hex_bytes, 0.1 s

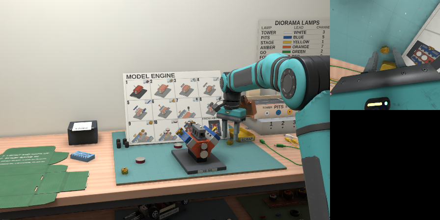R 265 428 1242, 0 100 0, -73 0 68, 41. Camera 473, 0 24 97, 100 1 0

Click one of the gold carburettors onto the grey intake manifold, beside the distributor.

8037FF8427F78077F2A15
